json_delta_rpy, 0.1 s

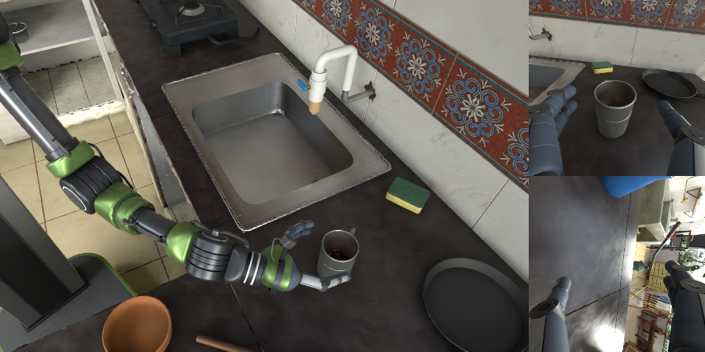R 665 -222 1036, 82 0 -57, 57 0 82, 126, tips 0 -75 146, 12 74 147, -12 74 147. L 757 486 1053, 28 91 -30, 96 -29 0, 112, tips 0 65 145, 12 -64 147, -12 -64 147. Camera 937 120 1740, -45 48 -76, 73 69 0

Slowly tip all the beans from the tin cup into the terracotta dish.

{"left": {"position": {"x": 0.2, "y": 0.9, "z": -2.5}, "grip": 0.82, "thumb": {"thumb_x": 0.0, "thumb_y": -2.5, "thumb_z": 0.0}, "index": {"index_x": 0.0, "index_y": 2.1, "index_z": 0.0}, "middle": {"middle_x": 0.0, "middle_y": 2.1, "middle_z": 0.0}}}
